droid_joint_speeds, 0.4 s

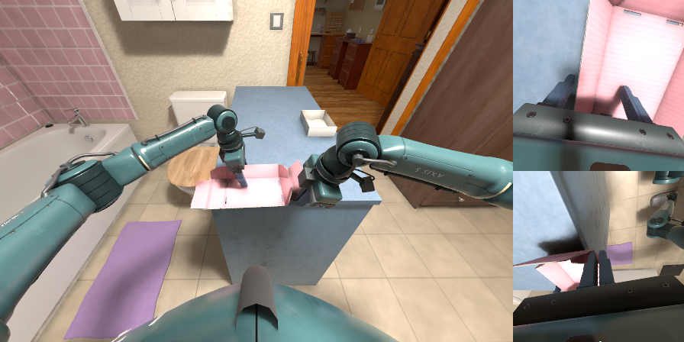R joints 77 49 -77 124 -101 80 -17, 406 -116 923, 18 26 -95, -98 1 -19, 5. L joints 73 19 -70 76 75 -87 -36, 547 41 885, 7 -22 -97, -100 -3 -7, 77. Torso joints 354. Base. Head 0 42. Camera 113 -1 1288, 74 0 -67, 0 -100 0

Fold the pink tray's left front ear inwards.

[0.19, -0.69, 0.02, -1.16, 0.32, 0.23, -0.54, 0.47, 0.09, 0.32, 0.17, 0.38, 0.28, -0.21, 0.18, 0.78, 0.003, 0.000, 0.000, 0.000, 0.00, 0.00]
